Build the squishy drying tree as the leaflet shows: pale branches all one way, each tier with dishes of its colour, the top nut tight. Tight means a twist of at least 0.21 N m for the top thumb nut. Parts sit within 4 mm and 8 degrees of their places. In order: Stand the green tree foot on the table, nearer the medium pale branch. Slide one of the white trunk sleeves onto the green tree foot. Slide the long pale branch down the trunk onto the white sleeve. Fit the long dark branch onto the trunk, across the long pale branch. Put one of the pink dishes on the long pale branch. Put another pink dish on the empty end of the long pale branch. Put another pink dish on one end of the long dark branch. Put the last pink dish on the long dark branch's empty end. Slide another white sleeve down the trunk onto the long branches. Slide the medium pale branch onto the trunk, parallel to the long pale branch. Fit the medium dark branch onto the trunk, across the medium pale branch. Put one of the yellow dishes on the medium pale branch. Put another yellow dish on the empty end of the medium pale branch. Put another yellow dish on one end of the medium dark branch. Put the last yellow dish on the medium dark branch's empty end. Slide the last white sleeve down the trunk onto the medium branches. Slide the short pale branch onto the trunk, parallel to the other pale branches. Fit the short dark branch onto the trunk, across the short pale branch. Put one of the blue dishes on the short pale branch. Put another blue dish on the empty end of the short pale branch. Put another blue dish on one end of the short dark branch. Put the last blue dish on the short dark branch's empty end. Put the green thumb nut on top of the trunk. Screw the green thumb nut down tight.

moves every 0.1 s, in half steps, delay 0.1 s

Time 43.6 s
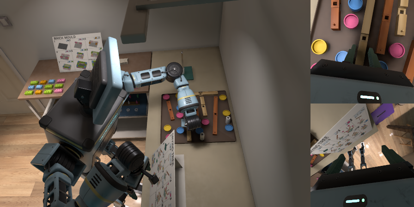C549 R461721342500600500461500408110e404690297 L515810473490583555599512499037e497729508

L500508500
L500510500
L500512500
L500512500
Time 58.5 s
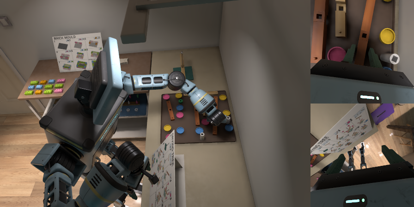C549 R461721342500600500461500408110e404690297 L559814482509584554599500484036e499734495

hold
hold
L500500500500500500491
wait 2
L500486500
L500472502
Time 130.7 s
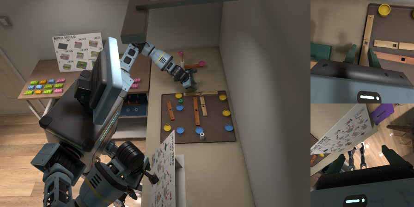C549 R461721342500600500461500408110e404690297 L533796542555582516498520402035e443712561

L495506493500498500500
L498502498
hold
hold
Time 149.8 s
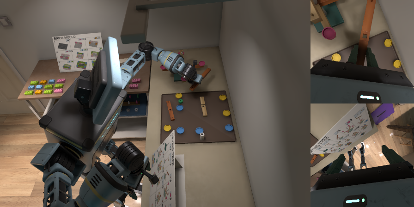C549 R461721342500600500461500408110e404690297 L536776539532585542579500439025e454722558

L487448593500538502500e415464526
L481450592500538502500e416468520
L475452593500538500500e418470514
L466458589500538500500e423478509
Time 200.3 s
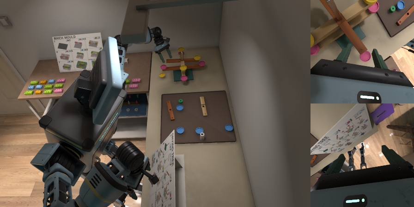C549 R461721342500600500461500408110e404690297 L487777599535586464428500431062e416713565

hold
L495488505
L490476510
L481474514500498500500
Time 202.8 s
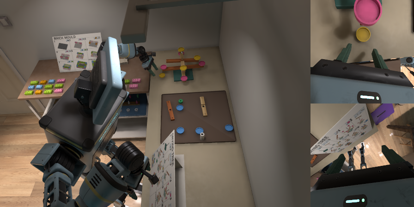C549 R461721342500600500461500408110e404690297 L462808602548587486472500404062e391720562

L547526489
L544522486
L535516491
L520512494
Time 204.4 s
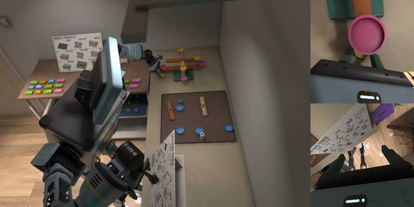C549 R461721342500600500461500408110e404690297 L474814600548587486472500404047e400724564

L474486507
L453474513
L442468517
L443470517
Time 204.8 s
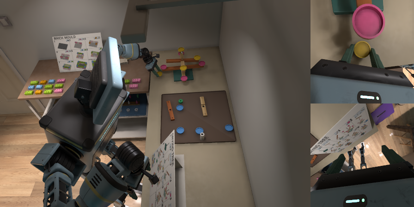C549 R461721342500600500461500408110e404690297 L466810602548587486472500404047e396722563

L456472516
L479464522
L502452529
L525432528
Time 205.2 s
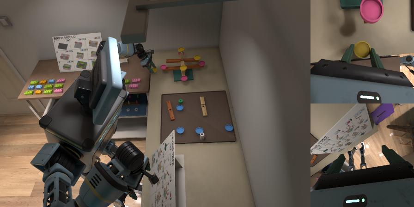C549 R461721342500600500461500408110e404690297 L459803606548587486472500404047e390718561

L541414519500500502500
L549406500
L546408483
L540420473e498454489
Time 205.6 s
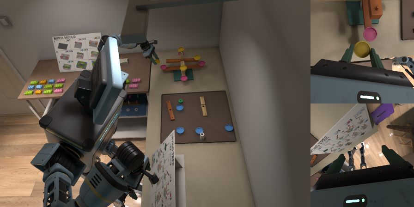C549 R461721342500600500461500408110e404690297 L468784608547587486471500404047e395709562

L535434470500500498500
L528452473
L523466478
L515480487
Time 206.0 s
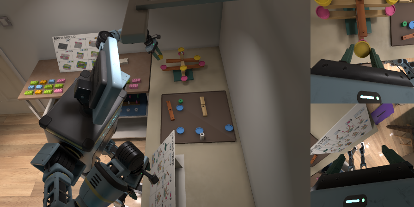C549 R461721342500600500461500408110e404690297 L475771602548587486471500404047e395700560

L507490493
hold
hold
hold
hold
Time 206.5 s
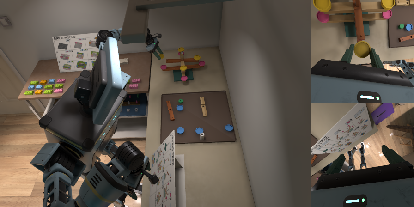C549 R461721342500600500461500408110e404690297 L476769601548587486471500404047e395698559

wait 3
L513500498
L527500497
L544500497
L552500496
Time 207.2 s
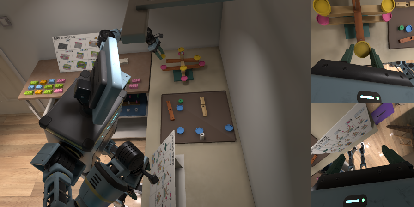C549 R461721342500600500461500408110e404690297 L480769600548587486471500404047e397698560

L544504497
L527510499
L510512500
L502514498
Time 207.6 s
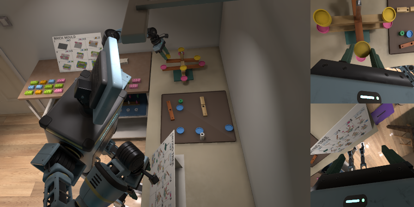C549 R461721342500600500461500408110e404690297 L488770600548587485471500404047e404699561

L500514498
L500514500
L498514500
L498514500
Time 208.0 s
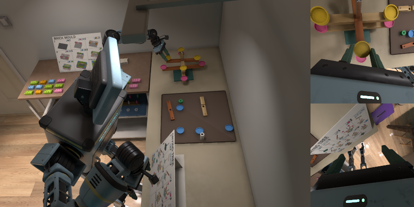C549 R461721342500600500461500408110e404690297 L488773600548587486471500404047e405700562

L498514500
L500512500
L500512500
L500512500
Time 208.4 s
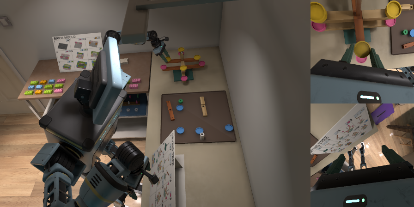C549 R461721342500600500461500408110e404690297 L488776599548587486471500404047e405702562

L498508500
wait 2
L500500500
hold
L500498500
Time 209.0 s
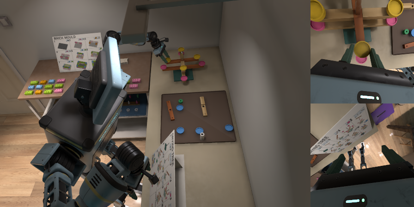C549 R461721342500600500461500408110e404690297 L488778599548587486471500404047e405702562

L500494500500500500515
hold
hold
hold
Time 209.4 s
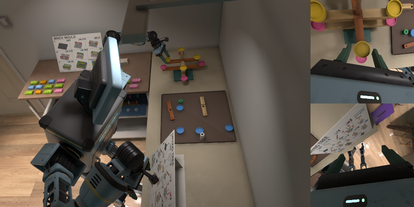C549 R461721342500600500461500408110e404690297 L488777599548587486471500404062e405702562

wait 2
L493488503
L487476503
L488470500
L495470487
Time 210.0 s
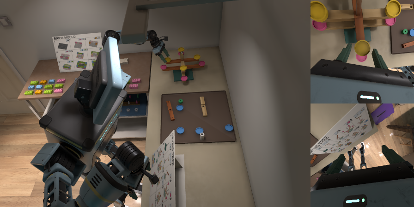C549 R461721342500600500461500408110e404690297 L486774600548587486471500404062e404701562

L510478461498500498500
L528490432
L538500412499504496500
L541506400499510496500
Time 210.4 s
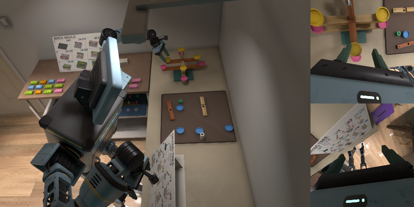C549 R461721342500600500461500408110e404690297 L488770592549586485471500404062e401695560

L538512395497516495500
L536516393497518493481
L534518393497520493500
L530520390497522495500
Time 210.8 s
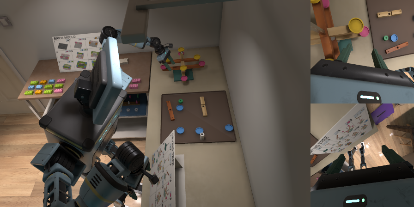C549 R461721342500600500461500408110e404690297 L497772569550584479462500408054e403692559

L529522389495524495500
L528524391495526495500e531518510
L524524391497528495500e538522512
L524524391497528495500e547518510
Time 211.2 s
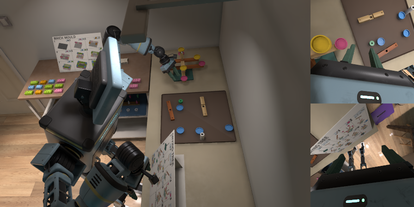C549 R461721342500600500461500408110e404690297 L503777545548582468446500416043e410693560

L524524391495528495500
L522526390495528495500
L524524393495526495500
L524524393495524495500
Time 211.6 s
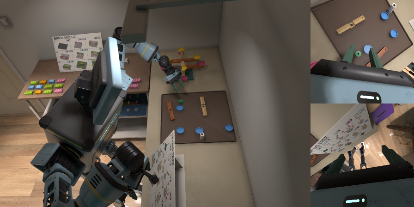C549 R461721342500600500461500408110e404690297 L508782521543579457429500429043e422698562

L526524391495524497500
L528522391496522497500
L530522394496520497500
L532520394495518497500
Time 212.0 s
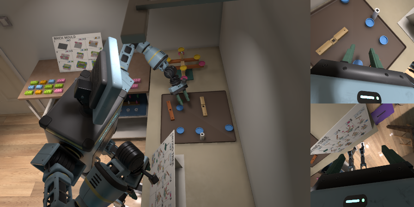C549 R461721342500600500461500408110e404690297 L514788497537576447418500443043e438705561

L536518395495514497500
L539516396496512497500
L543514399497508495500
L547512401497504495500
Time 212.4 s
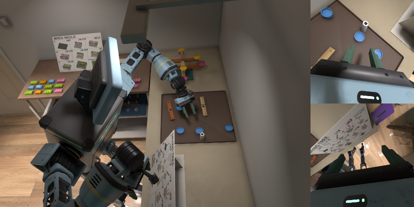C549 R461721342500600500461500408110e404690297 L522792474531574440412499453043e454722558

L545510411496500497500
L542508423496498497500e550562453
L535504440498496498500
L527502457
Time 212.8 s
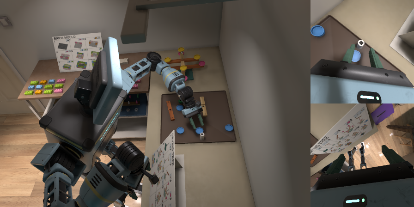C549 R461721342500600500461500408110e404690297 L531794455532571438411500454043e466740548

L518500473498498500500
L509500486498498500500
hold
hold
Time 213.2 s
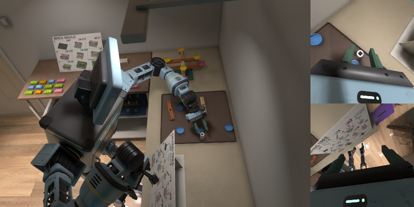C549 R461721342500600500461500408110e404690297 L535794448533571438412500453043e470745543

hold
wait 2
L500516500
L498532500
L498546500
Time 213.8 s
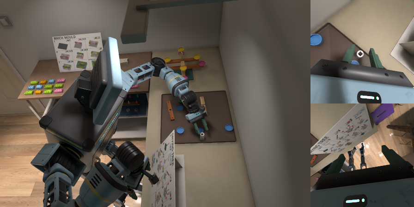C549 R461721342500600500461500408110e404690297 L535795448534571438412500452043e470746543

L500552500
L498548500
L498536500
L500520500
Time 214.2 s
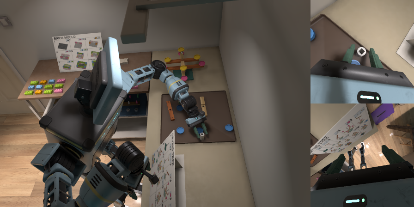C549 R461721342500600500461500408110e404690297 L535806448533571438412500452043e470750541

L500510500
hold
hold
L500498500500500500473
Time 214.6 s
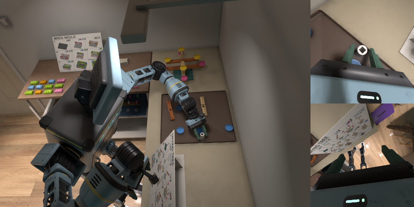C549 R461721342500600500461500408110e404690297 L535809448534571438412500452043e470751540

hold
hold
hold
hold
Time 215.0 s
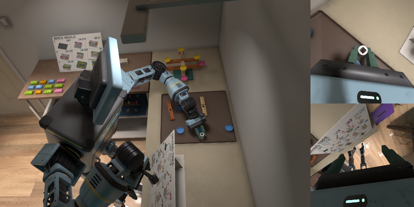C549 R461721342500600500461500408110e404690297 L535809448534571438412500452024e470751541

L500500500500500500492
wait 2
L500486500
L500470502
L501450516500494500500
L501438537500486500500
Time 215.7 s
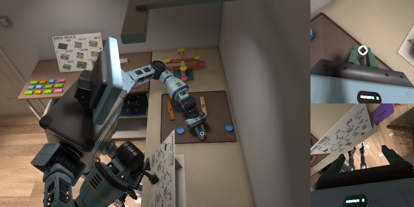C549 R461721342500600500461500408110e404690297 L535805448534571438412500452024e470750541

L499434563500476500500
L497438587500468500500
L498444600500464500500
L499448604500464500500
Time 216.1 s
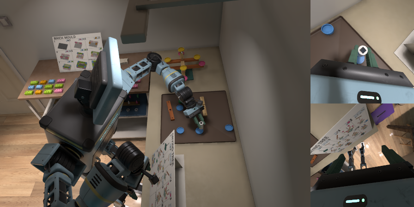C549 R461721342500600500461500408110e404690297 L535792461544571444421500438024e464738550

L497454606500464500500
L497456607500462500500
L498458610500460500500e441418521
L498460612502460500500e442430513
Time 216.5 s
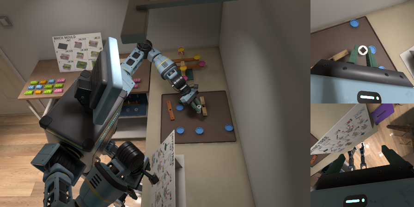C549 R461721342500600500461500408110e404690297 L534781484557570458441500419024e451717559

L497462614502462500500e441440510
L495466613500462500500e442444507
L495464613500460498500
L495468613502460500500
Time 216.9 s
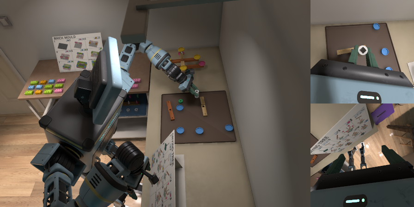C549 R461721342500600500461500408110e404690297 L533773508567571477467500406024e438703561

L495466613502460500500
L493468613500462500500
L491468613500462500500
L491468613500460500500
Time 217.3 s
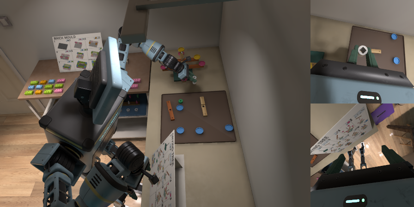C549 R461721342500600500461500408110e404690297 L532766533571571497496500400024e428695561

L490470612502460500500
L488470612502462500500
L485470613502462500500
L484470611502460500500
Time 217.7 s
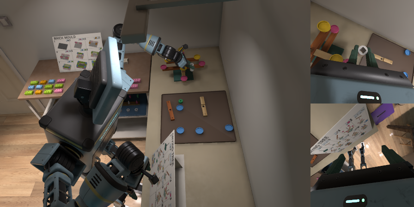C549 R461721342500600500461500408110e404690297 L530759557569571518525500403024e422690560

L483472605500464500500
L481472594500468500500
L480476578502472500500
L484482560502478500500
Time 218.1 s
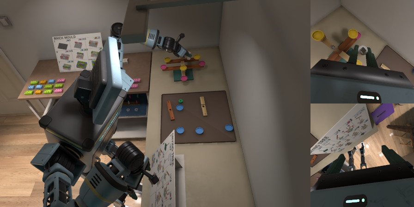C549 R461721342500600500461500408110e404690297 L526753580561571535550500413024e419688558

L488488540500486500500
L491492525500490500500
L496494511
hold
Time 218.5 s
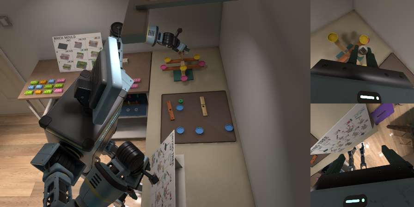C549 R461721342500600500461500408110e404690297 L523750590556571543561500420024e419687558

hold
hold
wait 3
L492500511500498500500
L483502525500494500500
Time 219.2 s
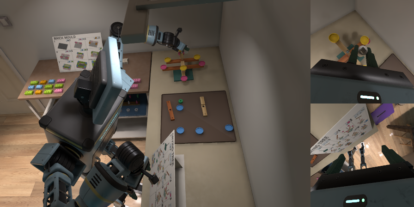C549 R461721342500600500461500408110e404690297 L523749590556571543561500421024e419687558

L476502540500492500500
L470504545500490500500
L477510534
L486518520502496500500
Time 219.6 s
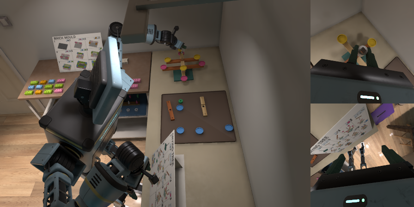C549 R461721342500600500461500408110e404690297 L517750599553571546566500425024e417686558

L494522509
L500520502
L500518500
L500518500
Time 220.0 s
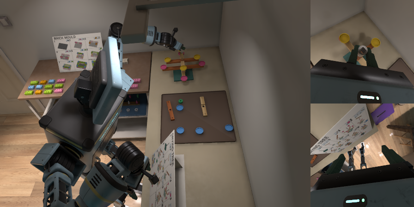C549 R461721342500600500461500408110e404690297 L516754600553571548567501425024e417687558

L500516498
L500516498
L500510500
hold
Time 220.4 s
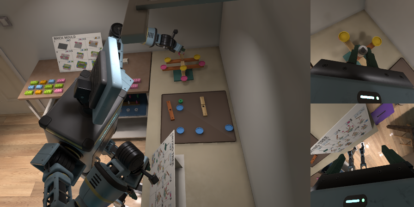C549 R461721342500600500461500408110e404690297 L516757600552570548567501426024e418689559

L502504500498500500500
hold
hold
L502516498
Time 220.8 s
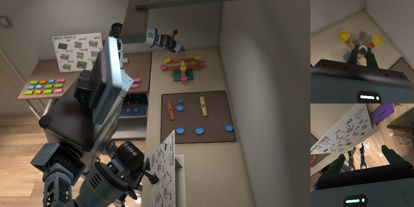C549 R461721342500600500461500408110e404690297 L516758600552571547567500425024e418689559

L502532498
L502552500
L500566500
L500564498
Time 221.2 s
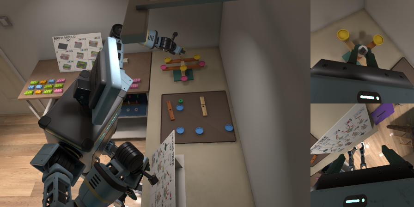C549 R461721342500600500461500408110e404690297 L516763601554570547566500425024e419691560

L500552498
L500528498
L500516498
L500508498
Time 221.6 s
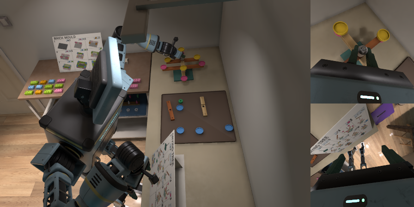C549 R461721342500600500461500408110e404690297 L516772601553571547567500426023e421695561

hold
hold
L500500500
hold
hold
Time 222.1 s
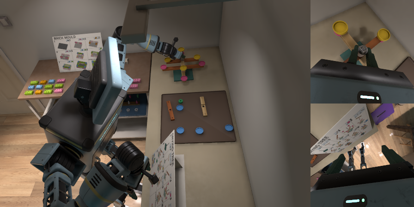C549 R461721342500600500461500408110e404690297 L516773601553571547567500426023e421696562

hold
L500500500500500500520
hold
L500502498
hold
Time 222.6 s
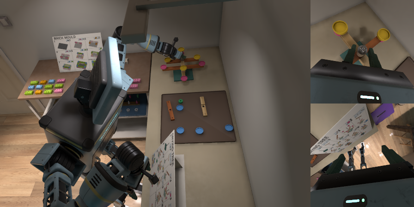C549 R461721342500600500461500408110e404690297 L516773601553571547567500425044e421696561

hold
hold
L493490494
L483478484
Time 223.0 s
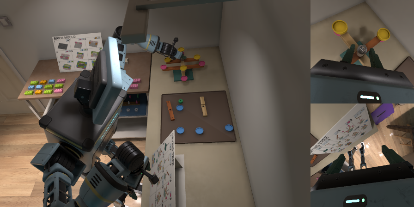C549 R461721342500600500461500408110e404690297 L516773600553571547567500426043e421696562

L471460470
L464452454500496500500
L474462427498488500500
L488482406496482499500
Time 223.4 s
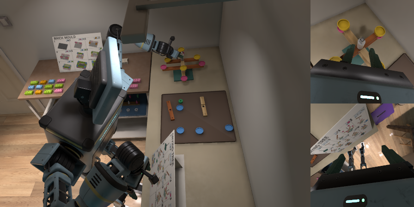C549 R461721342500600500461500408110e404690297 L509764592551571549569500427043e414690560

L507502397494476501500
L519518396494472501494
L527528395491472502500
L533532398491472502500
